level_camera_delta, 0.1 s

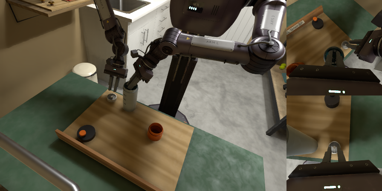R -103 571 609, -15 87 -47, -95 0 30, 18. L -10 479 546, -52 84 -15, -27 0 96, 12. Base. Camera 644, 7 70 71, 99 -10 0

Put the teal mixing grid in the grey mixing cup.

R500500500 L500501500500500500515 B500500500
